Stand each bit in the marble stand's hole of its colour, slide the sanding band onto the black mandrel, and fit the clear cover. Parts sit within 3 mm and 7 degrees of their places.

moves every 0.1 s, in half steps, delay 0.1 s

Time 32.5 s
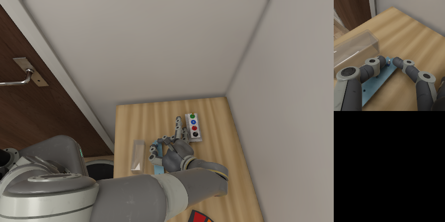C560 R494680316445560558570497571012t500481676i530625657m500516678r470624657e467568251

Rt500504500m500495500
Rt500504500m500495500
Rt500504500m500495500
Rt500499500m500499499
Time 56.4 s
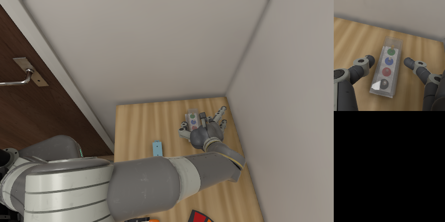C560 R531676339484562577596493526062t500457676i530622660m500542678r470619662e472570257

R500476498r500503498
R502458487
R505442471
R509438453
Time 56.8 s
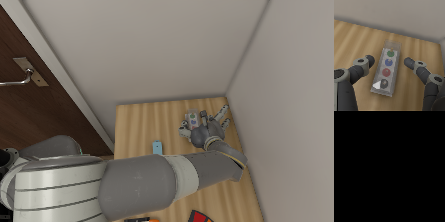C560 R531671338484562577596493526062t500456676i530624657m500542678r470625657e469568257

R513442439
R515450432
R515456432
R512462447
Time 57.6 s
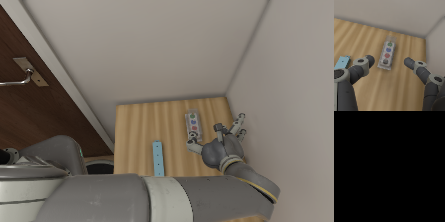C560 R535652317484562577596493526062t500456676i530625657m500542678r470625657e460562253

hold
hold
hold
hold
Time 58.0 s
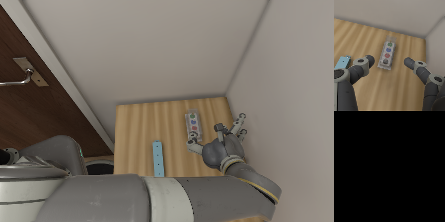C560 R535652317484562577596493526062t500456676i530625657m500542678r470625657e460562253

hold
hold
hold
hold
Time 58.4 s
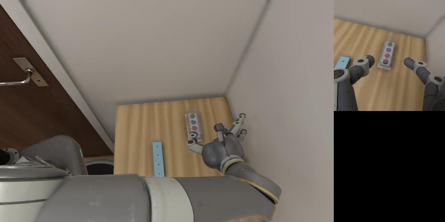C560 R535652317484562577596493526062t500456676i530625657m500542678r470625657e460562253

done
